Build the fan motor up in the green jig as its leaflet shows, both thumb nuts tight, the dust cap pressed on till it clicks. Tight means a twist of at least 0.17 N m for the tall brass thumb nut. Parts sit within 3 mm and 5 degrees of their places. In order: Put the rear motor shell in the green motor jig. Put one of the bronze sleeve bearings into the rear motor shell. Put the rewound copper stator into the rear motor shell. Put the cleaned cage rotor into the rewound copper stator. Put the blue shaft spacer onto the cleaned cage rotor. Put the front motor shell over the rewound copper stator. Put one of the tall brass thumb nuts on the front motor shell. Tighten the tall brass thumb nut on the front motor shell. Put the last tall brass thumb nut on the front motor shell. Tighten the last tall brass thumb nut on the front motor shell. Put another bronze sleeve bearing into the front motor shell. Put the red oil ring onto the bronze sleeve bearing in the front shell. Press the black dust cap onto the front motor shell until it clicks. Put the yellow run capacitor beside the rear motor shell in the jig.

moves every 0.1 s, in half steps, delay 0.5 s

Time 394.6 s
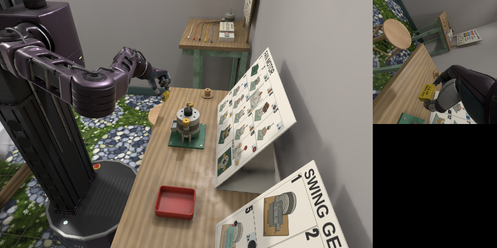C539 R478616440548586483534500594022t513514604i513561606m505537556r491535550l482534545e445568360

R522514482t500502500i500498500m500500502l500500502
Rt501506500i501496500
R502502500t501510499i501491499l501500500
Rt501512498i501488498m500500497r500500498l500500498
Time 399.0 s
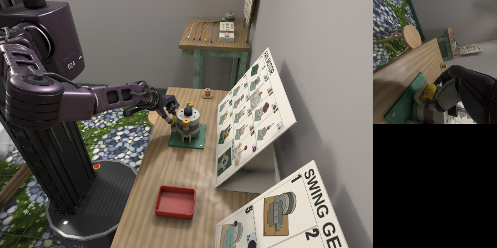C539 R488624414552585495512499599021t513516604i513561606m505537555r492534550l482534545e429559344

Rt500503500i500497500m500500501r500500501l500500501
Rt500506499i500495499
Rt501511498i502490498m500500499r500500499l500500499
Rt501509499i501491498m500500498r500500498
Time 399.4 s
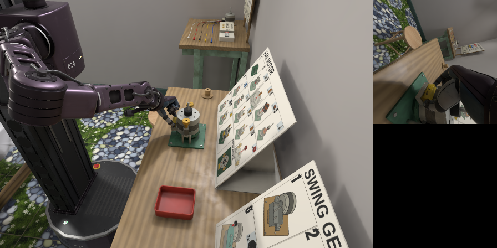C539 R488626414550587494512500599022t513514605i513561606m505537557r492535550l482534546e430559344

Rt501507499i501493499
Rt500503500i500497500
Rt500501500i500501500m500500501r500500501l500500501
Rt500498500i500502500
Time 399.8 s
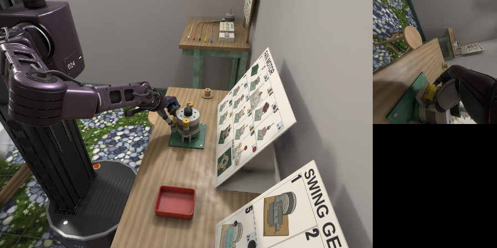C539 R488626414550587494512500599022t512514604i512561606m505537558r492535552l482533547e430559344

Rt500496500i500504500
Rt500493500i500508500m500500502r500500502l500500501
Rt500495500m500500503l500500501
Rt500498500i500504500m500500504l500500501
Rr500500502l500500501
Rl500500501
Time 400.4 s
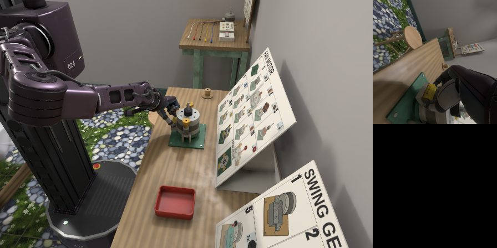C539 R488626414550587494512500599023t513514604i512562605m505537557r492534551l482533546e430559344

Rm500500501r500500502l500500501
R495492503l501500501
R489480504
R478462505r500499501l500500501
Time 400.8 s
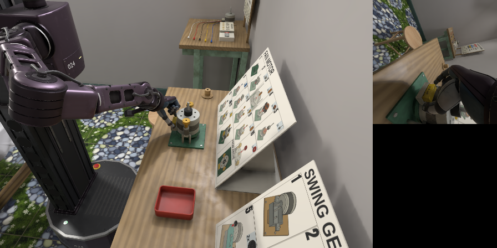C539 R488626414550587494512500599032t512509604i512569606m505537560r492534552l482533547e430559344

R470446506l500500501
R459430507
R453420508
R449416509
R451422508
